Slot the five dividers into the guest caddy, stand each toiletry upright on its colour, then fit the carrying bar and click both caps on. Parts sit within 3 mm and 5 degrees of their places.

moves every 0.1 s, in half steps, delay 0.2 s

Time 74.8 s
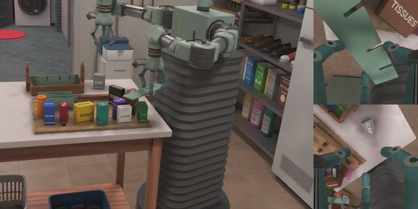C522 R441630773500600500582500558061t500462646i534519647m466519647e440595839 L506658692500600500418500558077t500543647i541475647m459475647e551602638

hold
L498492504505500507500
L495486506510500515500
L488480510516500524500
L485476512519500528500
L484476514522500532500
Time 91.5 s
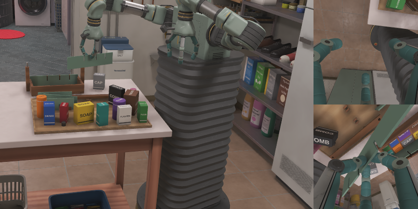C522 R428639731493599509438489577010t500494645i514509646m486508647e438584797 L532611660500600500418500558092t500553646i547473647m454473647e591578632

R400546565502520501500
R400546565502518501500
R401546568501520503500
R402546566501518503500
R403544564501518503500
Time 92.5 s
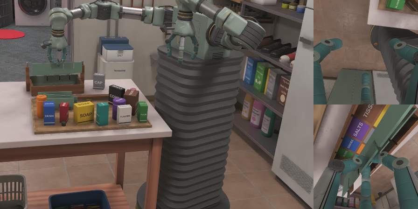C522 R386661757497599513461487591010t500494645i514509646m486508647e436597801 L532611660500600500418500558092t500553646i547473647m454473647e591578633

hold
hold
hold
hold
hold
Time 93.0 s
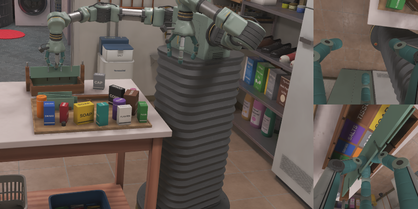C522 R385664758495599513462486592010t500494645i514509646m486508647e436598801 L532611660500600500418500558092t500553646i547473647m454473647e591578633

R504496500
R507496499
hold
hold
hold
R503504504498500499500
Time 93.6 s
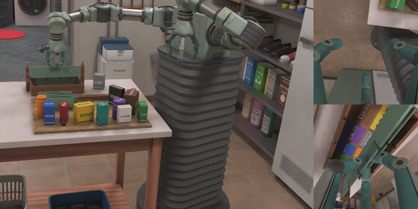C522 R385663757495599513462486592010t500494645i514509646m486508647e436598801 L532611660500600500418500558092t500553646i547473647m454473647e591578633

R503512504
R503518504499500497500
R503520504
R504520502
R503520504
R504512502
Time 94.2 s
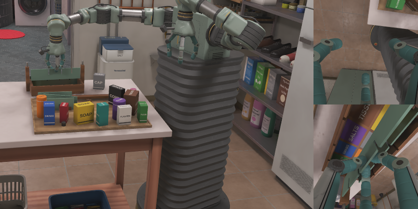C522 R385668758497599513462487592010t500494645i514509646m486508647e436600801 L532611660500600500418500558092t500553646i547473647m454473647e591578633

hold
hold
hold
R501506503
R501518503
R504530502
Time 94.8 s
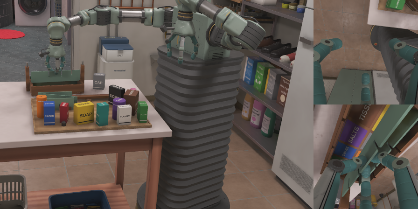C522 R385670758497599513462487592010t500494645i514509646m486508647e436602801 L532611660500600500418500558092t500553646i547473647m454473647e591578633

R504536502
R504538502
R504534502
R504520502
R504508502
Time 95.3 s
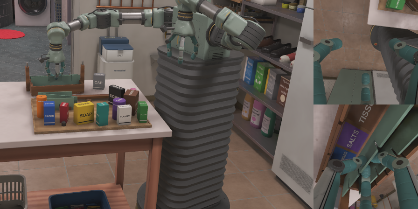C522 R385678758497599513462487592010t500494645i514509646m486508647e437606799 L532611660500600500418500558092t500553646i547473647m454473647e591578633

hold
hold
R504498502t500503499i499499501m500499500
Rt500501500i499500500m500499500
Rt500499500i501500500m499500500
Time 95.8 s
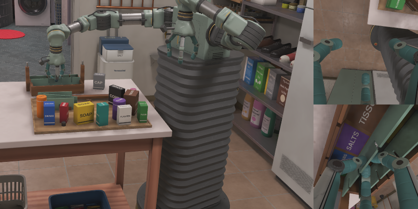C522 R385679758497599513462487592010t500493645i514509646m486509647e437607799 L532611660500600500418500558092t500553646i547473647m454473647e591578633

R504494502t500498499i503500499m498500499
R504480502t500497499i504501499m497501499
R504462502t500496500i505502500m495502500
R503440504t500491501i505502501e497476496
R503428504i502501500m498500500
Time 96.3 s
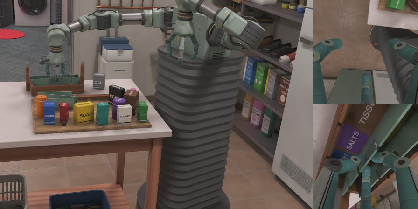C522 R385677757497599513462487592018t500489645i518511646m483510646e437606800 L532611660500600500418500558092t500553646i547473647m454473647e591578633

R503430504i499499500m501499500
R504444502t500498500i497498500
R503466504
hold
hold
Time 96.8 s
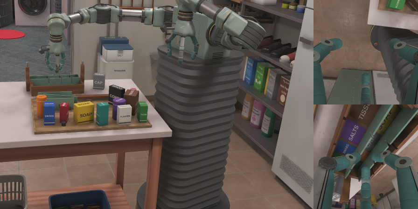C522 R385664758497599513462487592023t500481646i518510646m483510646e436599801 L532611660500600500418500558092t500553646i547473647m454473647e591578632

hold
hold
B500500506
B501501516
B502502527
B503503538
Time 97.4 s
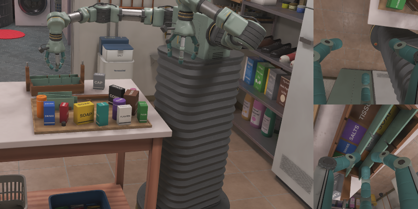C522 R385664754497599513460487591023t500481646i517510646m483510646e436599799 L534611660500600500417500556092t500553646i547473647m454473647e594578633

B504504548
B505505558
B505505566
R504496500 B505506572
B506506577
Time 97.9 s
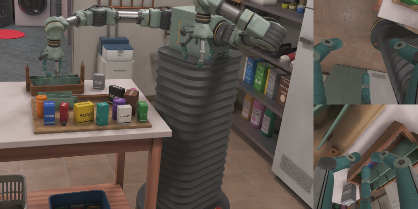C522 R391664718494599512444487582023t500481646i517510646m483510646e433599771 L554611652500600500408500540092t500553646i547473647m454473647e618578637

B506506580
B506506582
B506507582
B506507581
B505506577
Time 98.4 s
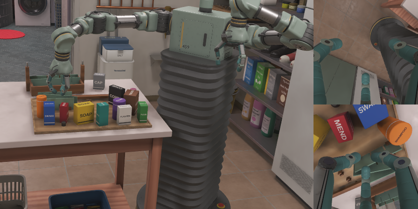C522 R413664665491599510423487563023t500481646i517510646m483510646e438599728 L589611649500600500401500512092t500553646i547473647m454473647e654578653

B505506572
B505505565
B505505558
B504504548
B503503538
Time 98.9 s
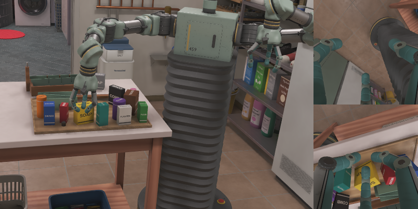C522 R445663627489599507410487541023t500481646i517510646m483510646e453599693 L619611655500600500401500487092t500553646i547473647m454473647e681578675

B502502527
R497498505498500499500 B501501517
hold
hold
hold
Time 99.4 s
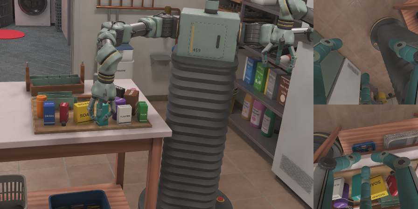C522 R458663615488599506407487533023t500481646i517510646m483510646e460599682 L629612659500600500402500478092t500553646i547473647m454473647e689578685

hold
hold
hold
hold
hold
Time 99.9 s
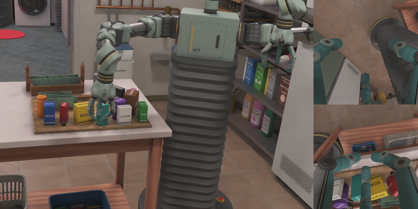C522 R458664615488599506407487533023t500481646i517510646m483510646e460599682 L629611659500600500402500478092t500553646i547473647m454473647e689578684

hold
R493484517500504500500t500497500i502501500m498501500
R485474533500508500500
R468476565498516499500
R452492595498524499500
R442504614498530499500
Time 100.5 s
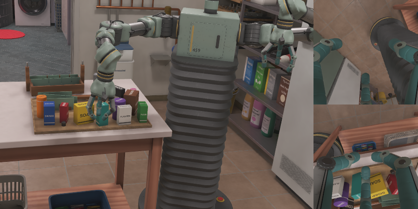C522 R456661618488599506408487536027t500478646i518511646m481511646e454597687 L629611659500600500402500478092t500553646i547473647m454473647e689578684

R438508621498530499500
R439508620499530497500
R440508618501532498500
R440508618501532498500
R442508619500532500500
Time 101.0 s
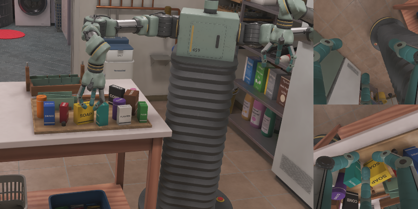C522 R443662642491599506418489555027t500478646i519511646m481511646e435598711 L628611659500600500402500478092t500553646i547473647m454473647e689578684

R442508619500530500500
R442508619500530500500
R440508618500530500500
R440508618500532500500
R440506618500532500500
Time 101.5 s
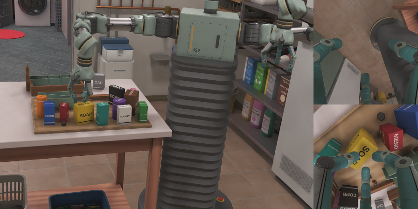C522 R430665668493599508433489574027t500478646i519511646m481511646e425600736 L628611659500600500402500478092t500553646i547473647m454473647e689578684

R440506618500532500500
R440506618500530500500
R443508617500530500500
R443508617502530501500
R447510610502530501500
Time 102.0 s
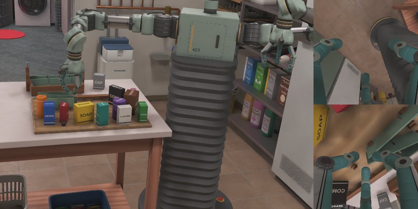C522 R416667694495599509453490588027t500478646i519511646m481511646e423601762 L628611659500600500402500478092t500553646i547473647m454473647e689578684

R458518584502524501500
R474526554500514500500
R490520524500506500500
hold
R504500502
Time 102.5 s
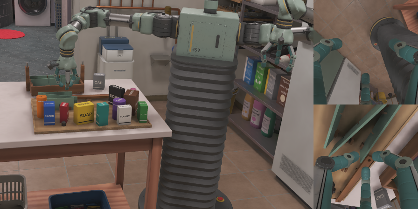C522 R406671713497599510469489595027t500478646i519511646m481511646e424600775 L628611659500600500402500478092t500553646i547473647m454473647e689578684

hold
hold
hold
hold
R502496501
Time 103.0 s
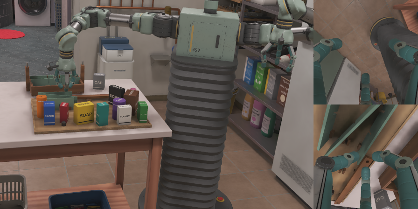C522 R406672714497599511470489595027t500478646i519511646m481511646e424600775 L628611659500600500402500478092t500553646i547473647m454473647e689578684

R503496499
hold
hold
hold
R504510502
R504524502
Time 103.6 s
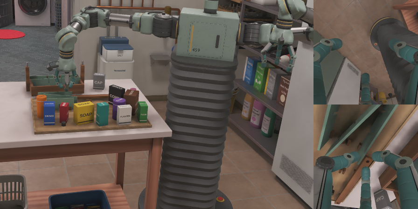C522 R406672713497599511470489595027t500478646i519511646m481511646e424600775 L628611659500600500402500478092t500553646i547473647m454473647e689578684

R504534502
R502534501
R502522501
hold
hold
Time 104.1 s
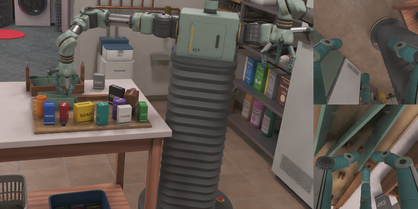C522 R406679713497599511470489595027t500478646i519511646m481511646e424601773 L628611659500600500402500478092t500553646i547473647m454473647e689578684

hold
Rt500505502i496497501m505497501
Rt500506501
Rt500507501i495497500m505497500
Rt500510498
Rt500510497
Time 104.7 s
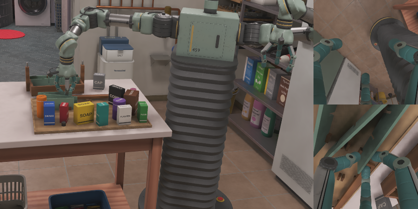C522 R406679713497599511470489595019t500483647i516509647m485509647e424601773 L628611659500600500402500478092t500553646i547473647m454473647e689578684

Rt500511497
Rt500511496
Rt500511495m501498499
Rt500513494i499496499m501496498
Rt500513493i499494498m501493498
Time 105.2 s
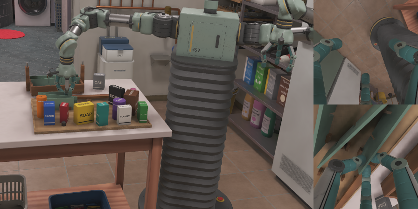C522 R406679713497599511470489595010t500494646i514510647m486510647e424601773 L628611659500600500402500478092t500553646i547473647m454473647e689578684

Rt500513492i499491497m501491497
Rt500514491i498490497m502489497
hold
R502492501
R502474501
R503452504500502500500
R511426508499506502500e505498516
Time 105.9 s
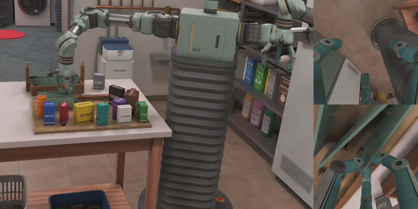C522 R406679713497599511470489595009t500495645i514510647m486510647e424601773 L628611659500600500402500478092t500553646i547473647m454473647e689578684

R521416516497514501500e507498526
R538430527495524502500e513502541
R548456537495534502500e515502549
R554478544495542502500e517506554
R554484544496544500500e518508552
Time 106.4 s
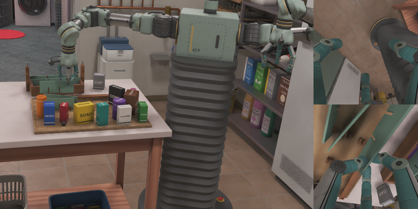C522 R410665716497600509479491597009t500495645i513510647m486510647e426600782 L628611659500600500402500478092t500553646i547473647m454473647e689578684

R551484545494544499500e520510556
R546484545494544499500e521514550
R539484546494544499500
R535484545496544498500
R529482544496544498500
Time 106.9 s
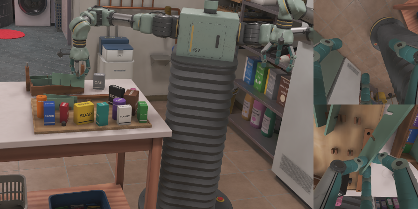C522 R421661726499600505513495599009t500495645i513510647m486510647e431603794 L628611659500600500402500478092t500553646i547473647m454473647e689578684

R523482546499544497500
R514484546499544497500
R508484545499542497500
R499484545499542497500e523510534
R489482546500544496500e521510529
